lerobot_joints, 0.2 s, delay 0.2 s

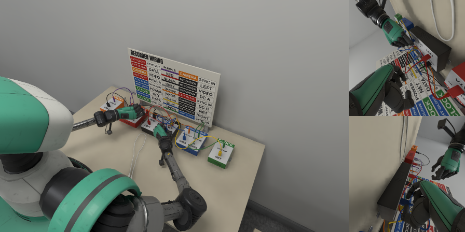R joints 43 27 -72 77 -50 -8 28, 600 3 64, 93 4 -38, -1 100 7, 7, tips 16 31 106, 19 61 109, 6 45 63, -10 43 56, -22 41 51. L joints 16 42 -33 100 20 -6 -62, 594 177 158, 97 15 -17, -15 99 1, 15, tips 17 -26 106, 17 -68 107, 7 -44 74, -10 -40 66, -21 -39 60. Torso joints 318. Base. Camera -26 -421 917, 61 36 -70, 50 -87 -1
{"right_j1.pos": 42.8, "right_j2.pos": 27.0, "right_j3.pos": -71.7, "right_j4.pos": 77.2, "right_j5.pos": -50.1, "right_j6.pos": -8.2, "right_j7.pos": 27.7, "right_grip.pos": 8, "right_thumb_x.pos": 15.6, "right_thumb_y.pos": 30.8, "right_thumb_z.pos": 106.4, "right_index_x.pos": 19.1, "right_index_y.pos": 61.4, "right_index_z.pos": 108.8, "right_middle_x.pos": 6.5, "right_middle_y.pos": 45.1, "right_middle_z.pos": 63.0, "right_ring_x.pos": -9.8, "right_ring_y.pos": 42.6, "right_ring_z.pos": 55.8, "right_little_x.pos": -21.7, "right_little_y.pos": 41.5, "right_little_z.pos": 51.1, "left_j1.pos": 16.0, "left_j2.pos": 41.9, "left_j3.pos": -33.2, "left_j4.pos": 100.1, "left_j5.pos": 19.6, "left_j6.pos": -6.3, "left_j7.pos": -62.3, "left_grip.pos": 16, "left_thumb_x.pos": 16.8, "left_thumb_y.pos": -26.0, "left_thumb_z.pos": 106.1, "left_index_x.pos": 17.2, "left_index_y.pos": -68.0, "left_index_z.pos": 107.4, "left_middle_x.pos": 6.5, "left_middle_y.pos": -43.8, "left_middle_z.pos": 74.5, "left_ring_x.pos": -10.1, "left_ring_y.pos": -39.9, "left_ring_z.pos": 66.3, "left_little_x.pos": -21.2, "left_little_y.pos": -38.8, "left_little_z.pos": 59.6, "t1.pos": 318.1, "forward.pos": 0.0, "left.pos": 0.0, "turn_left.pos": 0.0}

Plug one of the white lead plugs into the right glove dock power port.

{"right_j1.pos": 64.0, "right_j2.pos": 34.8, "right_j3.pos": -93.0, "right_j4.pos": 100.4, "right_j5.pos": -8.8, "right_j6.pos": -37.6, "right_j7.pos": 16.3, "right_grip.pos": 16, "right_thumb_x.pos": 16.6, "right_thumb_y.pos": 25.9, "right_thumb_z.pos": 106.3, "right_index_x.pos": 17.2, "right_index_y.pos": 68.7, "right_index_z.pos": 107.8, "right_middle_x.pos": 6.5, "right_middle_y.pos": 42.9, "right_middle_z.pos": 70.4, "right_ring_x.pos": -9.8, "right_ring_y.pos": 40.4, "right_ring_z.pos": 62.0, "right_little_x.pos": -21.7, "right_little_y.pos": 40.5, "right_little_z.pos": 55.1, "left_j1.pos": 16.0, "left_j2.pos": 41.9, "left_j3.pos": -33.2, "left_j4.pos": 99.9, "left_j5.pos": 19.6, "left_j6.pos": -6.1, "left_j7.pos": -62.3, "left_grip.pos": 16, "left_thumb_x.pos": 16.7, "left_thumb_y.pos": -26.0, "left_thumb_z.pos": 106.1, "left_index_x.pos": 17.1, "left_index_y.pos": -67.8, "left_index_z.pos": 107.3, "left_middle_x.pos": 6.6, "left_middle_y.pos": -43.9, "left_middle_z.pos": 74.6, "left_ring_x.pos": -10.2, "left_ring_y.pos": -39.9, "left_ring_z.pos": 66.2, "left_little_x.pos": -20.9, "left_little_y.pos": -38.7, "left_little_z.pos": 59.6, "t1.pos": 318.3, "forward.pos": 0.0, "left.pos": 0.0, "turn_left.pos": 0.0}
